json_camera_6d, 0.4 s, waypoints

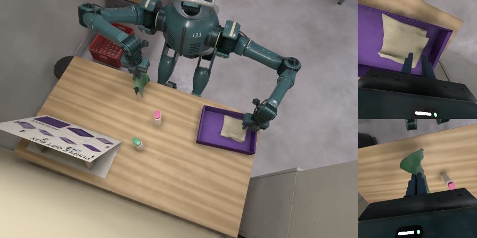R -189 -205 983, -5 34 94, 96 27 -5, 3. L 346 44 1064, -8 35 93, 98 22 0, 24. Base. Camera 1883, 5 -35 -94
{"right": {"position": [-0.189, -0.205, 0.983], "rotation": [0.271, -0.899, 0.343, 0.961, 0.272, -0.046], "gripper": 0.003}, "left": {"position": [0.346, 0.044, 1.064], "rotation": [0.205, -0.911, 0.358, 0.975, 0.221, 0.003], "gripper": 0.024}, "base": [0.000, 0.000, 0.000]}

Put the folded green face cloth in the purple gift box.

{"right": {"position": [-0.189, -0.205, 0.982], "rotation": [0.271, -0.899, 0.343, 0.961, 0.272, -0.046], "gripper": 0.000}, "left": {"position": [0.348, 0.038, 1.049], "rotation": [0.205, -0.912, 0.356, 0.977, 0.213, -0.020], "gripper": 0.024}, "base": [0.000, 0.000, 0.000]}
